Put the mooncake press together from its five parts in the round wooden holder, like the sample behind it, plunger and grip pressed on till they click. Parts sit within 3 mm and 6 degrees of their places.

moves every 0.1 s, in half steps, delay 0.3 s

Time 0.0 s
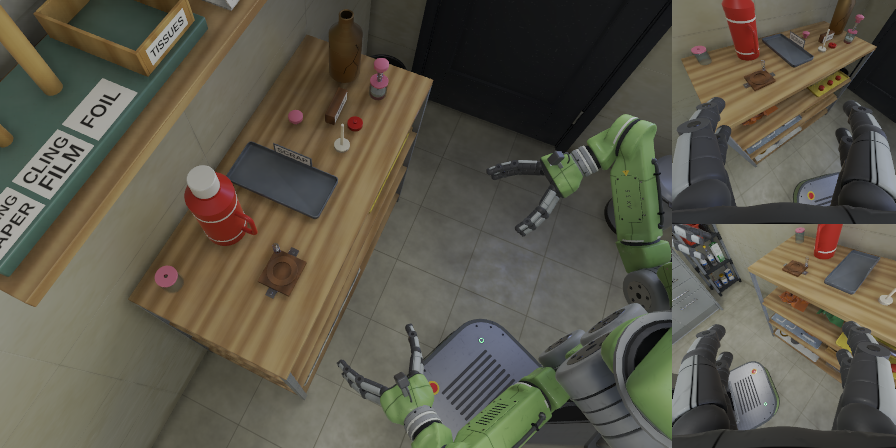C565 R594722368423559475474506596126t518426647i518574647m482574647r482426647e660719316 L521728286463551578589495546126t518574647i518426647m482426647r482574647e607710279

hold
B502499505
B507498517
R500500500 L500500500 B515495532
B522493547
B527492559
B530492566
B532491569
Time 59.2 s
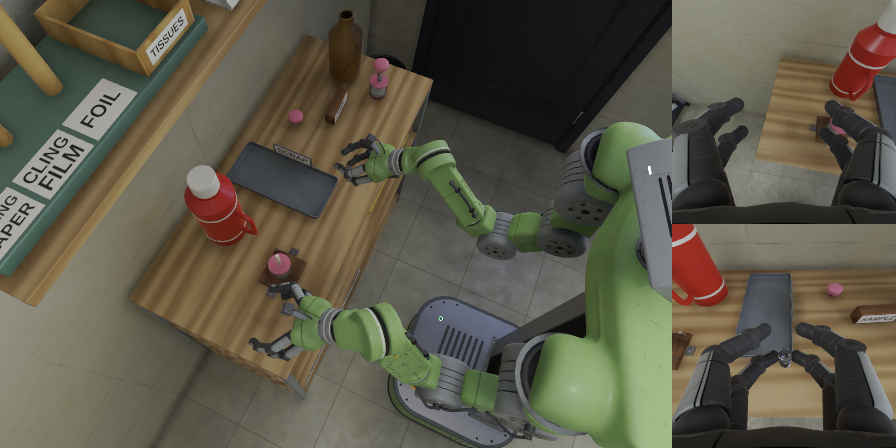C565 R504747404425559531538499592026t518479647i518521646m482515647r482487647e603764364 L468719300425563521527500596090t518553646i518447646m482448646r482552646e554745275

R457480412498478502500
R457478412498478500500
R455478412500476500500
R455478414500478502500
R457480416498478502500
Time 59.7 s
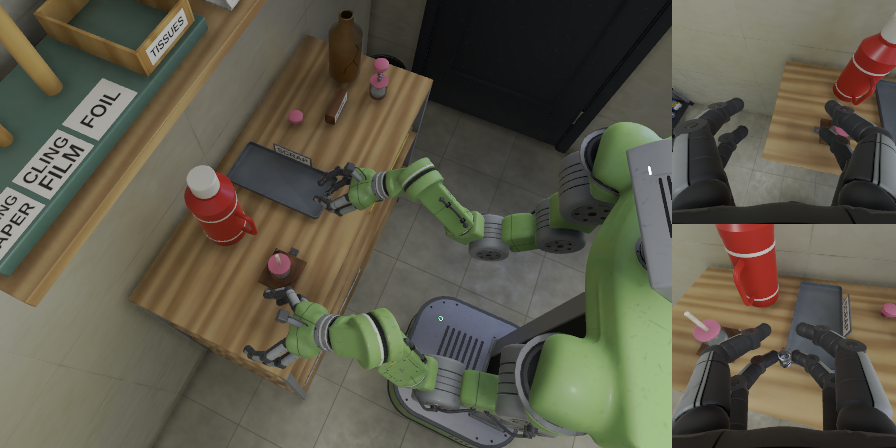C565 R491742379420558515519500598026t518479647i518521646m482515647r482487647e595761361 L467715297425563520526500597090t518553646i518447646m482448646r482552646e552742274

R462482423498480502500e460488486
R467484435500482500500e464488486
R474486446500486500500e471486487
R479488456498488502500e479488490
R484492465498490502500e485492491
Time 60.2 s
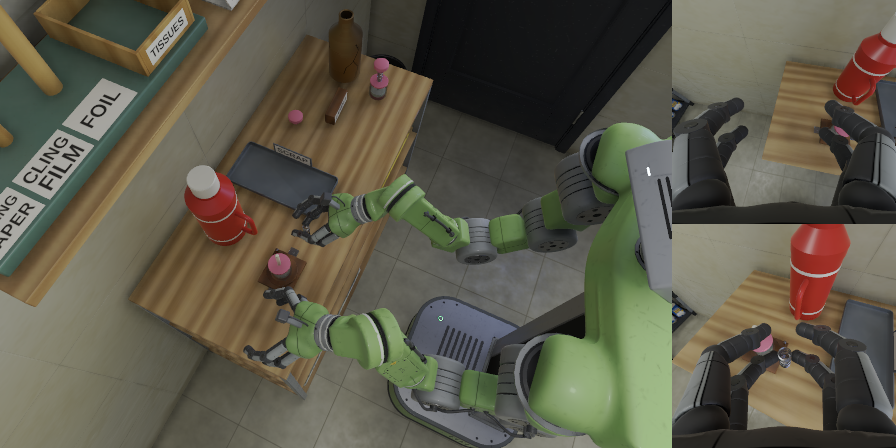C565 R479737356418558499499500600026t518479647i518521646m482515647r482487647e584757357 L467715297425563520526500597090t518553646i518447646m482448646r482552646e552742274

R490492477500494500500e487492495
R497496488500496500500e494496497
Re498500500
hold
hold
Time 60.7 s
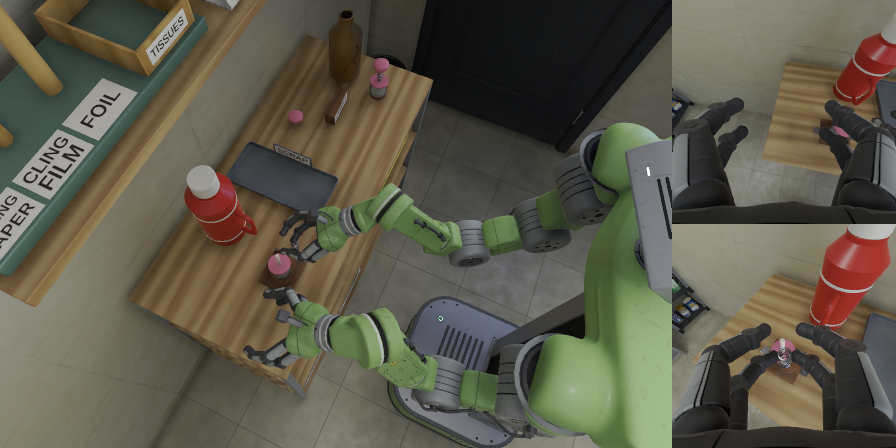C565 R474735346419558492491500600026t518479647i518521646m482515647r482487647e578754354 L467715297425563520526500597090t518553646i518447646m482448646r482552646e552742274

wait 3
R504498504 L504498504
hold
hold
L502498500
hold
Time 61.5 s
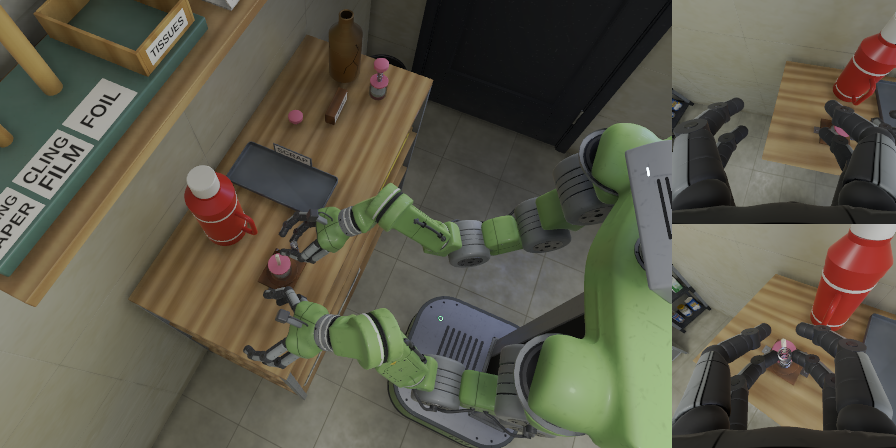C565 R474735346419558492490500599026t518479647i518521646m482515647r482487647e578754354 L467715297425563520526500597090t518553646i518447646m482448646r482552646e552742274

R500500500
R488500497
R476502496
R467504493
R465508493
R469512493
